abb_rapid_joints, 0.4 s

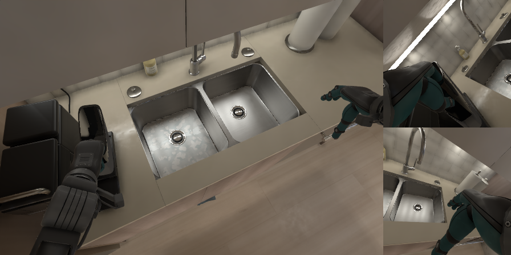R joints 73 66 -53 122 -123 101 -108, 511 -323 310, 3 1 -100, 88 -48 3, 96, tips 15 -12 123, 21 106 124, 4 106 125, -13 107 122. L joints 93 58 -95 93 -120 40 -154, 696 297 232, 33 9 -94, -89 36 -28, 3, tips 15 -30 124, 20 -50 125, 3 -46 121, -13 -49 123. Torso joints 513. Base. Camera 418 154 803, 40 -20 -89, -43 -90 2
T_ROB_R: MoveAbsJ [72.9,66.3,-53.0,122.0,-123.2,101.5,-108.0], vmax, fine, tool0;
T_ROB_R: g_MoveTo 96.0;
T_ROB_R: Set_thumb [14.9,-12.0,123.1];
T_ROB_R: Set_index [21.1,105.6,124.2];
T_ROB_R: Set_middle [3.9,106.3,125.3];
T_ROB_R: Set_ring [-12.5,106.7,121.6];
T_ROB_L: MoveAbsJ [93.3,57.8,-95.4,92.7,-119.8,40.1,-154.2], vmax, fine, tool0;
T_ROB_L: g_MoveTo 2.7;
T_ROB_L: Set_thumb [15.2,-30.4,124.5];
T_ROB_L: Set_index [20.2,-49.7,125.0];
T_ROB_L: Set_middle [3.4,-46.3,121.3];
T_ROB_L: Set_ring [-12.6,-49.1,122.5];
Set_torso [513.5];
Set_base [0.0,0.0,0.0];

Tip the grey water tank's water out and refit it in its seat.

T_ROB_L: MoveAbsJ [93.3,57.9,-95.4,92.9,-120.1,40.0,-154.0], vmax, fine, tool0;
T_ROB_L: g_MoveTo 0.0;
T_ROB_L: Set_thumb [14.4,-69.7,106.3];
T_ROB_L: Set_index [18.3,-25.7,112.0];
T_ROB_L: Set_middle [4.9,-42.0,118.5];
T_ROB_L: Set_ring [-12.1,-44.3,120.6];
Set_base [0.0,0.2,0.0];
